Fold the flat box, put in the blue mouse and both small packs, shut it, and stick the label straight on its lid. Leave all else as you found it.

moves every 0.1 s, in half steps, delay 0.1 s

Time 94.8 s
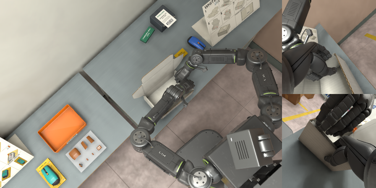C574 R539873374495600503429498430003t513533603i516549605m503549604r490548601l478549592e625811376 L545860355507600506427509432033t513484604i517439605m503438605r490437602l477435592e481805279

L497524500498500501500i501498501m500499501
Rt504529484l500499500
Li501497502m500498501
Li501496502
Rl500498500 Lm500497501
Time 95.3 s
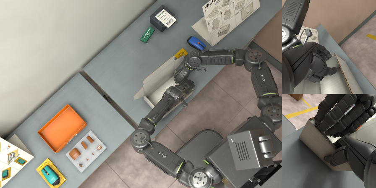C574 R538874374499600508429505430003t513532603i515548604m503548603r490548601l477547592e622810377 L545860355508599508427511432033t513484604i518439604m503439605r490437602l477435592e481806279

Rt502515494i501492497m500497499r500499500l500499500 L495498497t500506501i501489502m500490501r500494500l500494500
R498510501t499500500i500500501m500499500r500500501l500501500 L492458493t500511501i501481501m500484501r500488500l500491500
R498508501t500499500i500501500m500501500r500501500l500502500 L478436476495496504500t500516500i501473498m500478499r500484500l500488499e477450480
R499500498t499499500i499502500m500502500r500502500l500503500 L453438445498490504500t500517500i500481498m500481499r500483500l500488497
R501490494t499499499i500502499m500503499r500503499l500503500e497488503 L433462413497486503500i499493499m500491499
R502488493t499498500i500502500m500503500r500503500l500504500e498490501 L420484397497482503500i499502501m500498500l500494497
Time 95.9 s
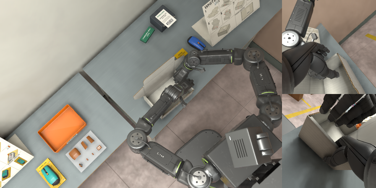C574 R538875375500600507429505430008t514530604i515551605m503550604r490549601l477549592e623810377 L540852350506600506429508430077t513503605i518412604m503414605r489418603l477420590e475799270

R501468494t499490500i501509500m500509501r500509501l500509500e498482504 L415494394497482503500m500502500l500496498
R502434499t499487501r500510501e508470507 L413498395495480504500
R503400500500502500500t500492501i502505500m500505501r499507501l500508500e513456510 L413498395494480502500
R507386499498508501500t500492501i501507501m500507501r499508500l500511500e523448510 L413498395494480502500
R521402501497520500500t500489500i501511500m501512500r500511500l500515500 L415498394496482501500
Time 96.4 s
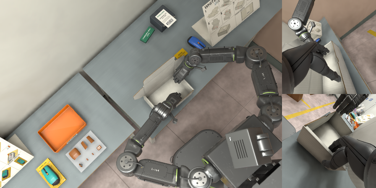C574 R538866374500600508429505430028t512519604i516559605m503559605r490559602l477558592e624805378 L524851331504600505439506421078t513506605i518415605m503415605r490415603l477416588e468796249

R538438503496536501500t500485500i501516500m501516500r500515500l501514500 L416500395496482501500
R553472506496550501500t500482500i501518500m500518500r500518500l501512498 L415500397494482502500
R562490510497558503500t500483499i500517499m500518500r500519500l500512496 L415500397494482502500
R564494510497562503500t500486499i500513499m500515500r500512500l499512494 L415498397495480504500
R564494510495562504500t500491499r500507500 L415498397495480504500
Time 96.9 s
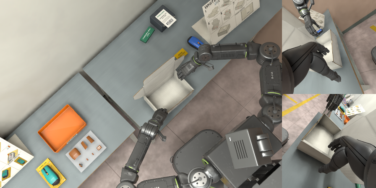C574 R547852376501600506411503455075t512496604i518584605m503584605r490585603l477581589e641797377 L504851306502600503451503413078t513506605i518415605m503415605r490415603l477416588e470794213

R563494508494562502500r500504500 L413498395495480504500
R563494508494562502500 L412498396494482502500
R562494510496562501500 L428500414496484501500
R562494510497562503500 L456500445
R563494511497562503500
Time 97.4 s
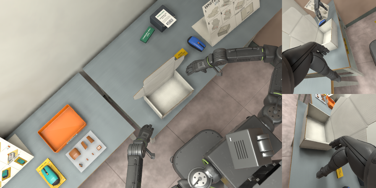C574 R560851378501600502400501500081t513489603i518589604m503590605r490590602l477585587e658795372 L487850286500600501463501407078t513506605i518415605m503415605r490415603l477416588e481791192

R564494510497562503500
R553496509496550501500
R532496505498530501500
R513498500
R503498497500504500500
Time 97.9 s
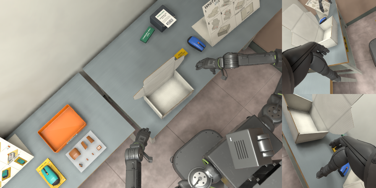C574 R570850380500600500406500534081t513489603i518589604m503590605r490590602l477585587e667795367 L485850284500600500464500407078t513506605i518415605m503415605r490415603l477416588e481791191

R502500499
hold
hold
hold
B504498501
B514493504
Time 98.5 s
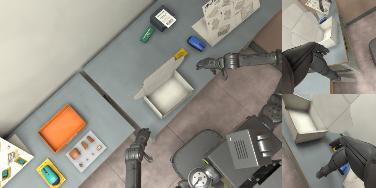C574 R571850380500600500407500536081t513489603i518589604m503590605r490590602l477586587e667795367 L485850284500600500464500407078t513506605i518415605m503415605r490415603l477416588e481791191

B527487509
B539482513
B548478516
B553475517
B553475517
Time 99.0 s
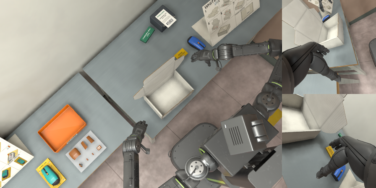C574 R563850395500600500406499533081t512489603i518589604m503590605r490590602l477586587e659795386 L480850297500600500468500405078t513506605i518415605m503415605r490415603l477416588e479791204

B549477516
B542481513
B531486510
B517492506
hold
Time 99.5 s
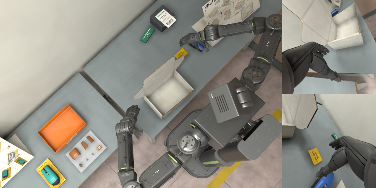C574 R548851419500600500404500528081t512489603i518589604m503590605r490590602l476587586e646795414 L472850317500600499472500404078t513506605i518415605m503415605r490415603l477416588e476791223

hold
hold
hold
hold
hold
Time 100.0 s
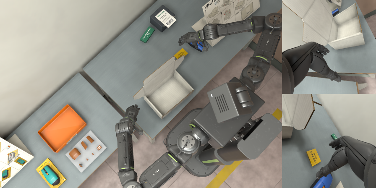C574 R548850419500600500404499527081t512489603i518589604m503590605r490590602l476587586e645795416 L471850316500600500473500404078t513506605i518415605m503415605r490415603l477416588e476791224

hold
hold
hold
hold
hold
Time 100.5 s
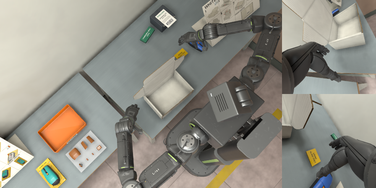C574 R548850420500600500404500527081t512489603i518589604m503590605r490590602l476587586e645795416 L471850317500600500473500404078t513506605i518415605m503415605r490415603l477416588e475791224

hold
hold
hold
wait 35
R496504498500476500500
R489510499500454500500
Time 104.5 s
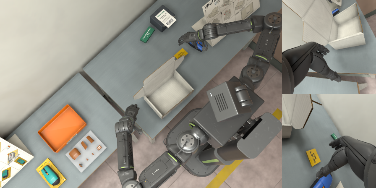C574 R548850420500600500404500527081t512489603i518589604m503590605r490590602l476587586e645795416 L471850317500600500473500404078t513506605i518415605m503415605r490415603l477416588e475791224

R484516500500436500500
R483516501500430500500
R484518500500430500500
R483518498501428502500
R483522498501430502500
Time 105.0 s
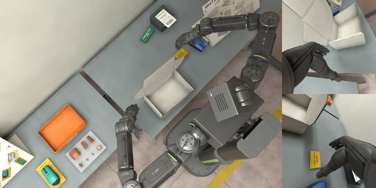C574 R544854420501600500403501476081t512489603i518589604m503590605r490590602l476587586e638796418 L471850317500600500473500404078t513506605i518415605m503415605r490415603l477416588e475791224

R483528498501430502500
R483544498498432501500
R486566498500438500500
R492596499500458500500e442540508
R497614500e456544502
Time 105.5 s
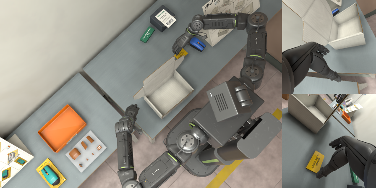C574 R540866420500600500424500435081t512489603i518589604m503590605r490590602l476587586e626803421 L471850317500600500473500404078t513506605i518415605m503415605r490415603l477416588e475791224

R502600499e470538498
R503572497501498502500t500508501i500496501m500497500r500497500l500497501
R503536497t500513501i500490501m500491500r500491500l500493503
R502516499t500516501i500487501m500488500r500489500l500490505
Rt500511500i500488500m500488500r500489500
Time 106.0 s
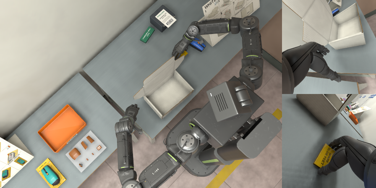C574 R540880419500600500427500432071t513498604i518582605m504583605r490582602l477578591e622809421 L471850317500600500473500404078t513506605i518415605m503415605r490415603l477416588e476791224

Rt500503500i500499500m500496500r500499500
Rt500511501i500496501m500499500l500502499
Rt499519500i500492501m500498500r500499500
Rt500524500i500488502m500496501
R502496499m500495501
R502480499t500523499i500487501m500493500r500497500l500499501
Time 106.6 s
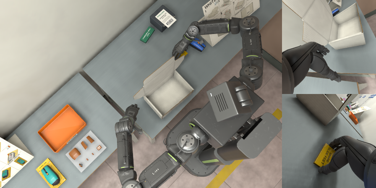C574 R540880420500600500426500432069t513500604i518582605m504582605r489582602l477578590e622809421 L471850317500600500473500404078t513506605i518415605m503415605r490415603l477416588e475791224

R502458499m500493500
R502430499r500496501
R502408499
R502394499
R502394499e514458504
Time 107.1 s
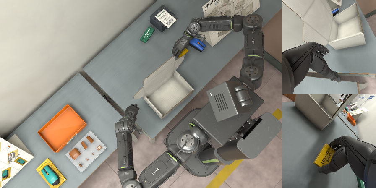C574 R540868420500600500426500432069t513500604i518581605m504582605r489582602l477577591e624805421 L471850317500600500473500404078t513506605i518415605m503415605r490415603l477416588e475791224

R502424499
Rr501498500
R502488499
hold
hold
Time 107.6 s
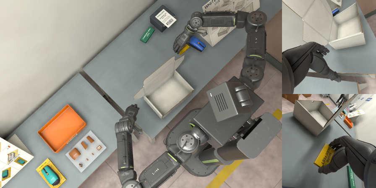C574 R540857420500600500426500432069t513500604i518581605m504582605r490582602l477577591e627799422 L471850317500600500473500404078t513506605i518415605m503415605r490415603l477416588e475791224

hold
hold
hold
R503498497
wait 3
R540498473500504500500
R577498446500508500500
R603494417500510500500
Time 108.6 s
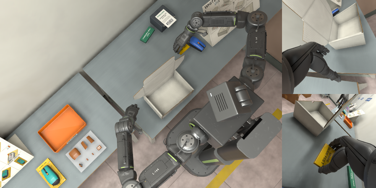C574 R542856419500600500426500433069t513500604i518581605m504582605r490582602l477577591e628799421 L471850317500600500473500404078t513506605i518415605m503415605r490415603l477416588e476791224

R600490401500510500500
R576482387499508498500
R543476378499508498500
R499468375
R464466378496500498500e453502525
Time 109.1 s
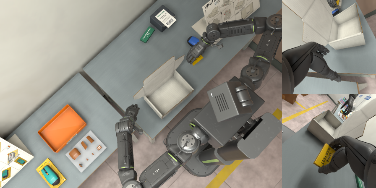C574 R559854399500600501421501438069t513500604i518581605m504582605r490582602l477577591e648796413 L471850317500600500473500404078t513506605i518415605m503415605r490415603l477416588e475791224

R433468385492496496500i499487501r499497500e407508547
R418476391492496496500e375510552
R407488397496498498500
R403502401503502503500r500496501
R398516408505504506500
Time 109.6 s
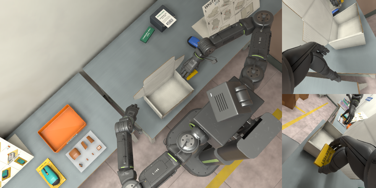C574 R547849375503600498422501438069t513500604i517581605m503582605r489582602l477577591e630797421 L471850317500600500473500404078t513506605i518415605m503415605r490415603l477416588e475791224

R401534415
R426568439
R458602464r501497500
R486626486
R499632496e497568480
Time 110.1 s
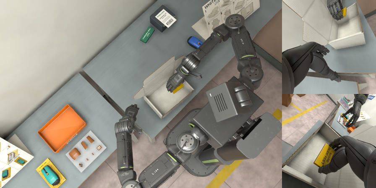C574 R528859359501600500421501439069t513500604i517581605m503582605r489582602l477577591e603807422 L471851317500600500473500404078t513506605i518415605m503415605r490415603l477416588e475791224

R503608500
R503576500t500517500i500490501m500495500r500498500
R503540500t500506500i500497500m500498500r500499500
Rt500499500i500501500m500501500r500501500
Ri500501500m500501500r500501500l500501499
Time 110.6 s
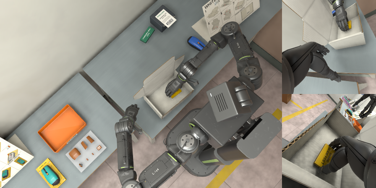C574 R528879359500600500421500439070t513500604i517582605m503582605r490582602l477577591e602818419 L471850317500600500473500404078t513506605i518415605m503415605r490415603l477416588e475791224

Rt500498500i500501500m500502500r500502500l500502499
Rt500498500i500502500m500503500r500503500l500503499
Rt500494500i500505500m500506500r500505500l500505498
Rt500494500m500507500r500505500l500508496
Ri500501500m500506500r500502500
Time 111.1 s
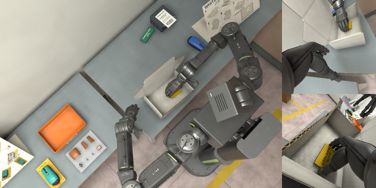C574 R528880359500600500421500439081t513493604i517588605m503587605r489587602l477581590e602818419 L471850317500600500473500404078t513506605i518415605m503415605r490415603l477416588e475791224

Rt500499500m500504500
Rm500500501r500499500
Rt500501500m500498500
hold
hold
hold
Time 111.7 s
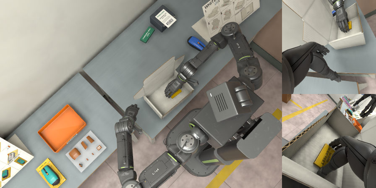C574 R528880359500600500421500439081t513492604i517587605m503590605r489588602l477585587e602818419 L471850317500600500473500404078t513506605i518415605m503415605r490415603l477416588e475791224

R500486497t500498500i500501500r500501500
R499468496
R499430496
R502396499t500507501i500495501m500497500r500497500l500497502
R511374507t500509501i500490501m500491500r500491500l500495502
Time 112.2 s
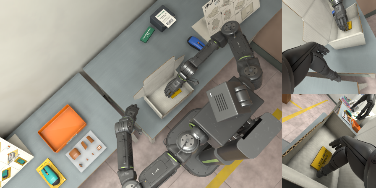C574 R527873358500600500421500439081t513490603i517588605m503590605r489589602l477585587e602816419 L471850317500600500473500404078t513506605i518415605m503415605r490415603l477416588e475791224

R523374515i500495500m500489500r500495500l500496502
R550398540t500505500i500496500m500495500r500495500
R576428560t500502500i500501500r500497500l500499501
R595452577495496497500t500507500i500496500m500499500
R605462583492494493500t499500500i500498500m500498500
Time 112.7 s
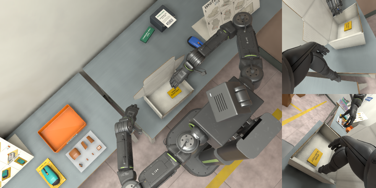C574 R536851365500600500421500439068t513500604i517580606m503581605r489580602l477580590e611803423 L471850317500600500473500404078t513506605i518415605m503415605r490415603l477416588e475791224

R607464586492494493500t500504500r500499500
R603466587495500497500t500497500
R584474599501518502500m500499500
R563484611508540507500
R542492623508556507500t500499500
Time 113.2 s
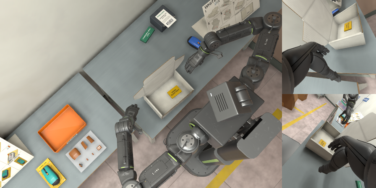C574 R556844385501600497419499441065t513501605i517578605m503578605r489579602l477579590e643795416 L471850317500600500473500404078t513506605i518415605m503415605r490415603l477416588e475791224

R526496628505564506500
R506500629502564506500
R484506623502562506500
R450512607501554504500
R418516589503544503500e428514548
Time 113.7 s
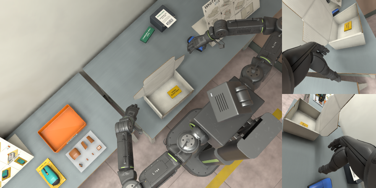C574 R558844411496600500402496482065t513501605i517578605m503578605r489579602l477579590e656792409 L471850317500600500473500404078t513506605i518415605m503415605r490415603l477416588e475791224

R395518577503538503500e404516556
R385520571503536503500e393512555
R384520570503536503500
R384520570504534505500
R384520570504534505500
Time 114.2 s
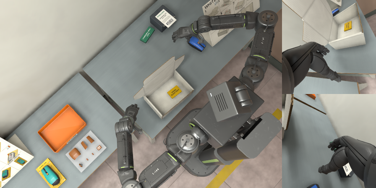C574 R533848429495600501401495512065t513501605i517578605m503578605r489579602l477579590e632796421 L471850317500600500473500404078t513506605i518415605m503415605r490415603l477416588e475791224

R383520571502534506500
R383520571502536506500
R384520570504536505500
R384520570504536505500e371516499
R384520570504534505500
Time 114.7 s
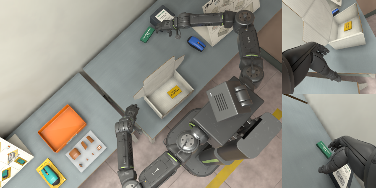C574 R510852443493600503406492534065t513501605i517578605m503578605r489579602l477579590e612800424 L471850317500600500473500404078t513506605i518415605m503415605r490415603l477416588e476791224

R384520570504534505500
R390520565504534505500
R423514544503524503500
R459508523
hold
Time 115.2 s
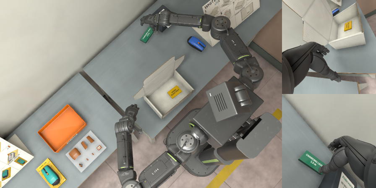C574 R488856456492600505417491554065t513501605i517578605m503578605r489579602l477579590e582803418 L471851317500600500473500404078t513506605i518415605m503415605r490415603l477416588e476791224

R501500502
hold
hold
hold
R500538497
R500574497501498502500
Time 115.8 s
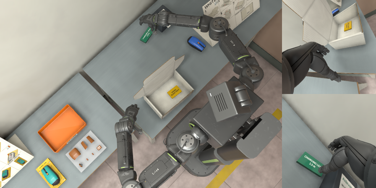C574 R488857456492599506417490555065t513501605i517578605m503578605r489579602l477579590e582804418 L471850317500600500473500404078t513506605i518415605m503415605r490415603l477416588e476791224

R500606497
R499610498
R502590499500498500500e467542472
R503564497
R503532497
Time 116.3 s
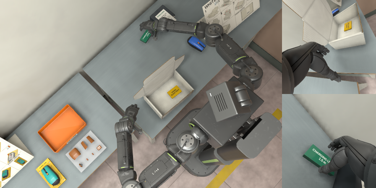C574 R487876456491599505416490554065t513501605i517578605m503578605r489579602l477579590e577813413 L471850317500600500473500404078t513506605i518415605m503415605r490415603l477416588e476791224

hold
hold
Rt500502500i500498500m500497500r500497500l500497501
R503502500t500508500i500492500m500491500r500492500l500492501
Rt500512500i500489500m500488500r500488500l500488501
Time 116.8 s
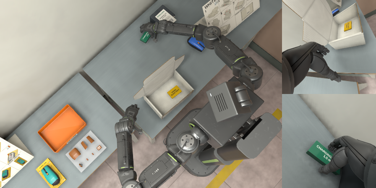C574 R487879456491599506416490553064t512501605i517578605m503578605r489578602l477578591e575815412 L471850317500600500473500404078t513506605i518415605m503415605r490415603l477416588e476791224

Ri500489500m500488500r500488500l500488500
Rt500512500i500489500m500488500r500488500l500489500
Rt501511500i500489500m500490500r500489500l500495500
Rt501499500i500494500m500501500r500498500l500495500
Rt501507499i500498499m500500499r500499500l500498500
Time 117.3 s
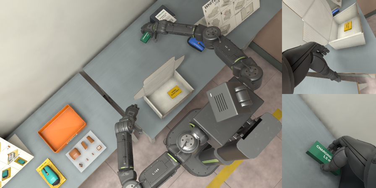C574 R487879456492599506416490553041t512508605i517562606m503562606r489561603l477561592e575815412 L471850317500600500473500404078t513506605i518415605m503415605r490415603l477416588e476791224

Rt501516498i500495498m500498498r500498499
Rt501523497i500491498m500495499
R503498497m500495499
R502482499t501522497i500489498m500493499l500498500
R502460499
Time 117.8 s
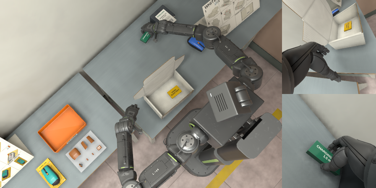C574 R487879456492599506416490553040t512510605i518563605m503563605r489562602l477559592e576815412 L471850317500600500473500404078t513506605i518415605m503415605r490415603l477416588e476791224

R503430500
R504408499
R504396499
R504396499e516448520
R503426497
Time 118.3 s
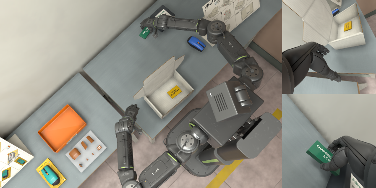C574 R487864456491599506416489553040t513510605i518562605m503562605r489562602l477557592e580808416 L471850317500600500473500404078t513506605i518415605m503415605r490415603l477416588e476791224

R503460497
hold
R503496500
hold
hold
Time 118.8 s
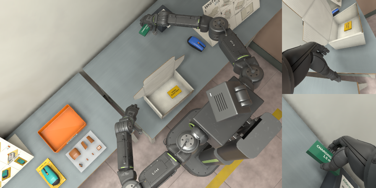C574 R487857456491599506416490553040t513510605i518562605m503562605r489562602l477557592e581803418 L471850317500600500473500404078t513506605i518415605m503415605r490415603l477416588e476791224

R542494476500484500500
R585488452500470500500
R618482433500458500500
R629480427498454501500t500521496r501497499e645482524
R628482426497452500500
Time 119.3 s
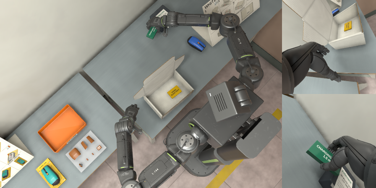C574 R500855449490599505408489539040t513510605i518562605m503562605r489562602l477557592e596803422 L471850317500600500473500404078t513506605i518415605m503415605r490415603l477416588e476791224

R628484426497452500500
R625484425499452498500
R628482426499452498500
R626482424497450500500
R626482424496450498500
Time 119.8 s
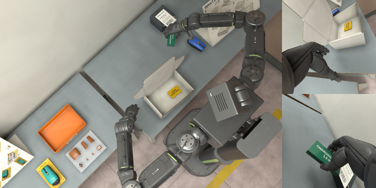C574 R527851433489599502401489505040t513510605i518562605m503562605r490562602l477557592e625799422 L471850317500600500473500404078t513506605i518415605m503415605r490415603l477416588e476791224

R624484424496452498500
R621482421499454498500
R616484415499454498500
R606484405499456498500
R575490389496464498500
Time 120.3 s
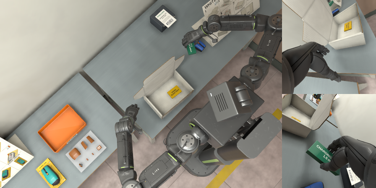C574 R552848417489599499405489472040t513510605i518562605m503562605r490562602l477557592e648795413 L471850317500600500473500404078t513506605i518415605m503415605r490415603l477416588e475791224

R542494374496470498500
R506498364497466500500t499521496m501493498r500498500
R481500361497460500500
R452504370496460498500e420520551
R429508380493468498500e388530562
